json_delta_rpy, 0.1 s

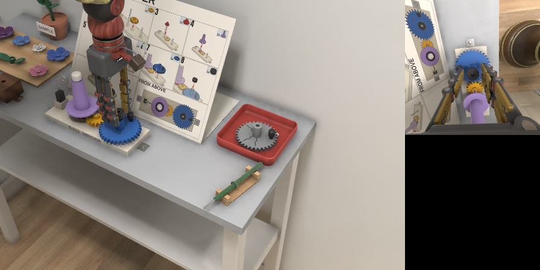R 598 -164 87, -1 0 -100, -97 23 1, 41. Base. Camera -199 -692 873, 68 27 -68, 37 -93 0

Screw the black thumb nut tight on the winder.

{"arm": {"grip": 0.14}}
